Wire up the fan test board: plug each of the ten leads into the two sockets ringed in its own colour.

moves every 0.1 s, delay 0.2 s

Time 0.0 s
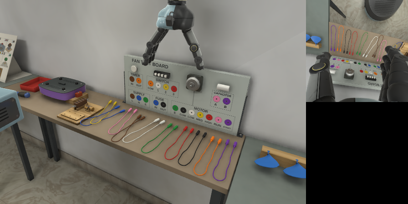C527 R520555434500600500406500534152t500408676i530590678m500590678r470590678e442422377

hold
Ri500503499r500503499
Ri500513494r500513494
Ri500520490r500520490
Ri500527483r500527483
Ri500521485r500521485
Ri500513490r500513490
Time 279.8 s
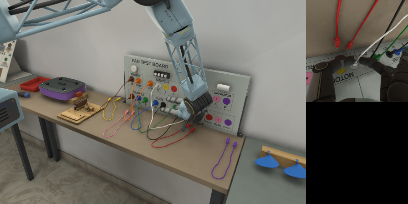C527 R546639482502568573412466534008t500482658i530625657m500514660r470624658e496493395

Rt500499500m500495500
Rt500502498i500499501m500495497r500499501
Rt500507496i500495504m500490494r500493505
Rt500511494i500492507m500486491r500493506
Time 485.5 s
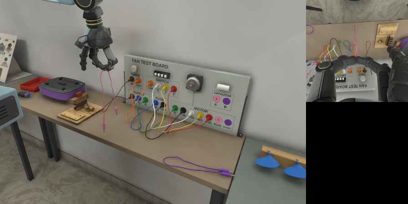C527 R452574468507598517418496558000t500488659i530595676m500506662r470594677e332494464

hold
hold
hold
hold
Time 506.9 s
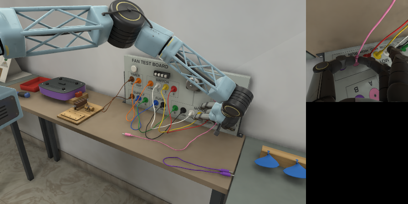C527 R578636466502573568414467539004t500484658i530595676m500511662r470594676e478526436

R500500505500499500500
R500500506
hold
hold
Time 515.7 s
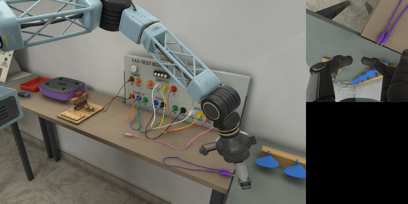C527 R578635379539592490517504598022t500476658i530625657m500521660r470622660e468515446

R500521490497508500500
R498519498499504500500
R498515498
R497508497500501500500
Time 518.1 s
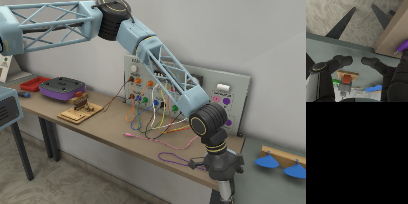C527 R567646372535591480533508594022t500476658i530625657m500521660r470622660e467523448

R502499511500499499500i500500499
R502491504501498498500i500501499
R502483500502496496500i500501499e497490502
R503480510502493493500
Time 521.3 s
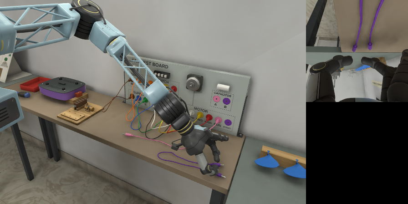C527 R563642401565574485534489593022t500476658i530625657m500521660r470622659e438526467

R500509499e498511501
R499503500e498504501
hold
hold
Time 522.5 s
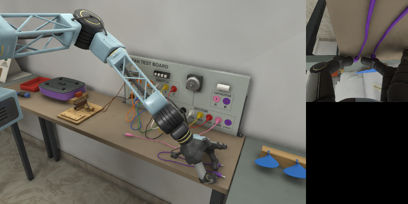C527 R563650400565574485534489593017t500479656i530625656m500519660r470622660e438536467

Rt500502502m500495500
Rm500495500
Rt500502502m500495500
Rt500502502m500495500
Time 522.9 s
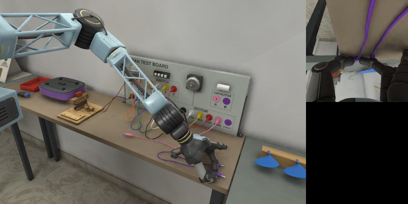C527 R563650401565574485534488593010t500482656i530625656m500515660r470621660e438535467

Rt500498502m500499500
Rt500505498i500496503m500489494r500502498
Rt500512493i500493506m500479485r500498501
Rt500517490i500493506m500472479r500495504
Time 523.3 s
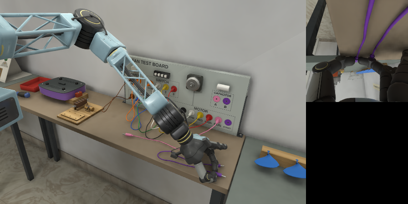C527 R562650401565574485534488593006t500482656i530625657m500512660r470621661e438535467

R500506502i500492506r500494505
R500500502499500500500t500519489i500492506m500471479r500495503
R500493501i500492506r500496502
R501486500i500492506r500496502
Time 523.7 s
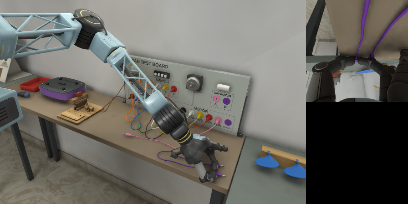C527 R562650401565574486534488593005t500483657i530621660m500511659r470612667e438535467

R501481499i500492506m500470478r500492505
R500480500t500516490i500492505m500474482r500492505e498482501
R500485500t500512492i500492505m500479486r500492505
Rt500509495i500492505m500484490r500492504
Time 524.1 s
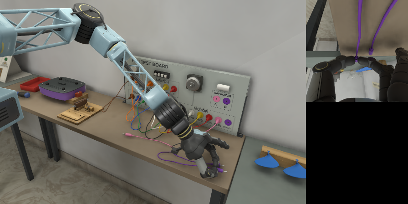C527 R563643401566574485534489593005t500483658i530610668m500511660r470603673e438529468

R500498500t500508495i500492505m500486491r500496502
Ri500492504
Ri500492504r500499500
hold
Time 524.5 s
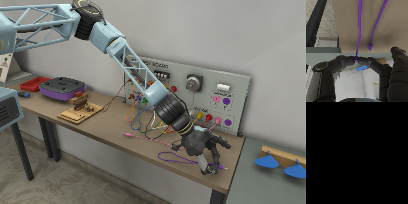C527 R563641401565574485534489593005t500483658i530602673m500511660r470597676e438527467

R501500500500499500500
R508493498500495500500i500498501r500498500
R517485496501490501500
R524479495502485501500t500509495m500484490e519503490
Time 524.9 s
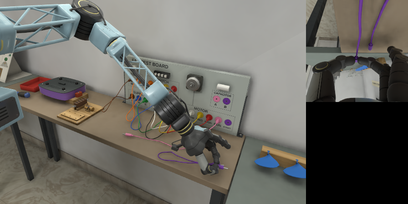C527 R563641401566574486533489594005t500483658i530595676m500511660r470596676e438527467

R527477496502483501500
R524480502502481500500t500511493m500481487
R520482507502481500500t500513492m500478485r500501500
R515489511502481500500t500515490m500476482
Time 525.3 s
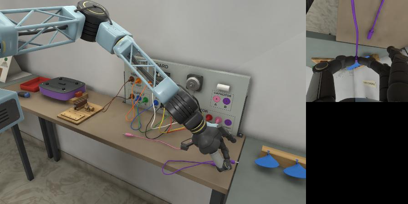C527 R573633400566575501513488598005t500483658i530595677m500511660r470594676e445528464

R512491516503481500500t500517489m500473480e517506489
R510494517503481500500t500519487m500471477e517507490
R509496520502481500500e517506488
R508498521502481501500t500521487m500469477e517506488
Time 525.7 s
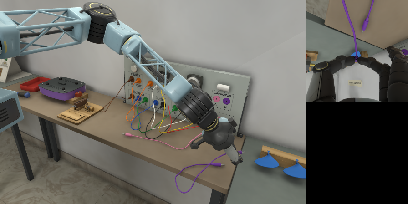C527 R578628406563575520487485598005t500483658i530595677m500511660r470595676e452528459

R506498522503481501500
R506498522503481501500t500518488m500471479r500499500
R505500523503481501500t500520486m500468475
R504502524503481502500
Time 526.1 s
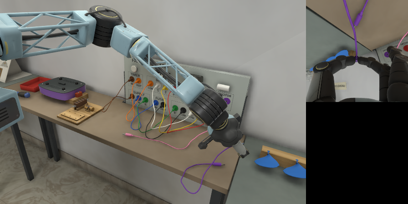C527 R581627416553575540458481589004t500484658i530595677m500512661r470595676e460531454

R502504525504481502500
R501506525504481503500
R500509526504481503500e517514484
R498511527504482504500
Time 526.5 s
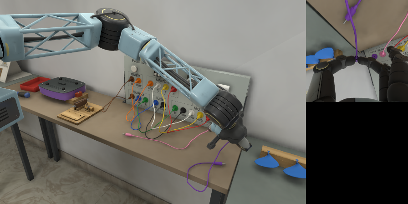C527 R582628426540574554439477576004t500484658i530595677m500512661r470594676e465532450

R496514528504482504500
R498513531504482504500
R500514532503484504500
R505510533503488503500
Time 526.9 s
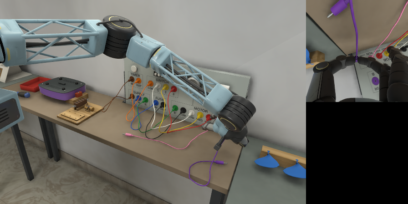C527 R581633437520573565423470557004t500484658i530595677m500512661r470594676e471537443

R509505531502493502500
R512502528501497501500
R512501523
R508500514
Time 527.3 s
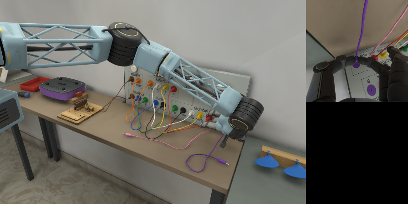C527 R583637451507572569417465544004t500484658i530595677m500512661r470594676e477542437

hold
Rt500517489i500498501m500472480r500499501
Rt500514491i500495502m500477484r500495502
R500499501t500511493i500495502m500482488r500494503
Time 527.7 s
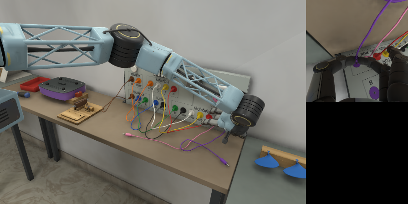C527 R586637455506572569417465544004t500484658i530594677m500512661r470594676e478543436

R500498503499502500500t500510494i500498501m500483490r500498501
R500497506499503500500i500501499r500502499
R501498507499503499500i500503499r500504498
R503499506
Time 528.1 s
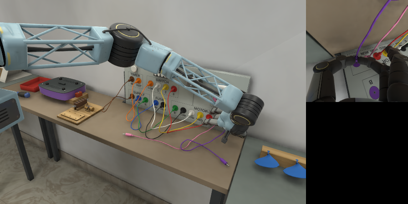C527 R586637456508572569418465545004t500484658i530590678m500511661r470590678e477543436

R503500506e499505501
R503499506i500501499r500501500
R502500504500498500500
R501499502502495499500
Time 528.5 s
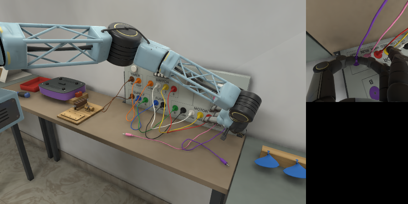C527 R587636459509572568418466547004t500483658i530593677m500511661r470593677e476542438

R501500502502495499500t500513492m500480487r500501500
R501500502t500512493r500499500
Rt500511494m500483489r500499500
Rt500513493m500480487r500500499
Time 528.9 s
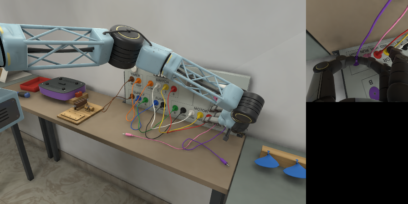C527 R587636460506571570416466542004t500484658i530594676m500511661r470594677e478544436

Rt500512493m500481488r500501500
Rt500514492m500478486r500501500
R499500501500499500500t500515490m500475483
Rt500517489m500473481
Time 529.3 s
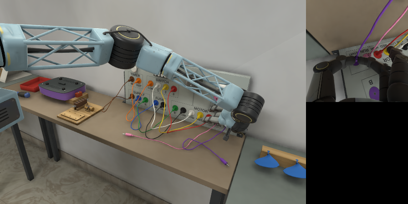C527 R587636460506571570416466542004t500484658i530594676m500511661r470594676e478544436

Rt500519488i500501500m500471478
R500499501t500521486m500468475
hold
hold
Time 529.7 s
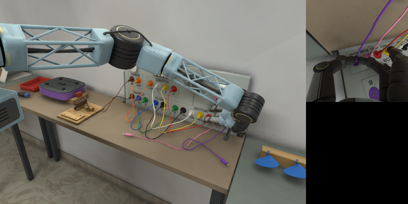C527 R587636460506571570415466541004t500483659i530595676m500511661r470594677e478544435

hold
R500500501
R501501502501498500500
R501501503
R501500504
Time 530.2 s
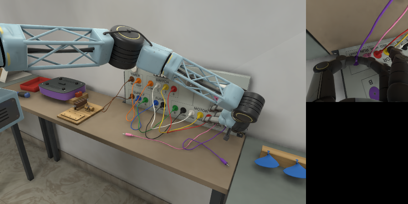C527 R588636460506571570415466541004t500483659i530595676m500511661r470594677e478544435

hold
hold
R501500503
hold
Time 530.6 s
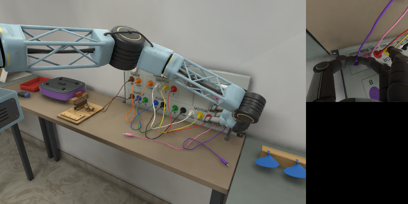C527 R588636461505571571415466540004t500483659i530595676m500511661r470594677e479545434

R500500503
hold
R498500502
R499500502
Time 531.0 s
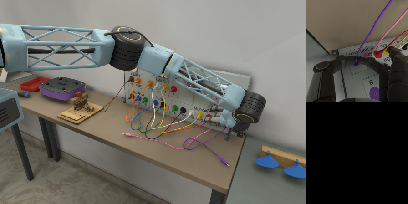C527 R588636461505571571415466540004t500483659i530595676m500511661r470594677e479545434

R499500503
R500500503
hold
hold
